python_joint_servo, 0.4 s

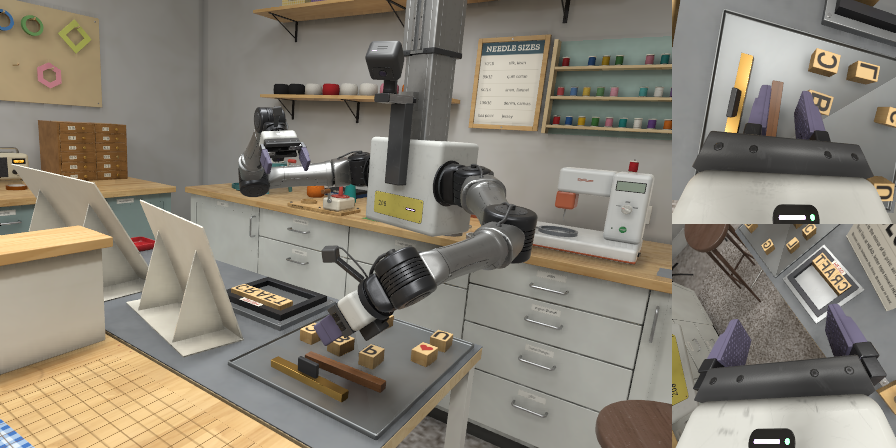R joints 77 32 -48 113 -83 76 2, 471 -35 307, 11 77 -63, 98 -21 -8, 94. L joints 79 51 -82 50 -49 74 -81, 659 427 74, 23 -68 -69, -95 -32 0, 32. Torso joints 272. Base. Camera 1122 1004 409, -61 -77 -20, -79 61 6
right.servo_j([1.352, 0.565, -0.830, 1.967, -1.445, 1.327, 0.042])
right.gripper.move(0.094)
left.servo_j([1.381, 0.892, -1.439, 0.873, -0.851, 1.290, -1.420])
left.gripper.move(0.032)
torso.move(0.272)
base.move(0.000, 0.000, 0.000)

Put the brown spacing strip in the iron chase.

left.servo_j([1.359, 0.864, -1.430, 0.778, -0.845, 1.317, -1.479])
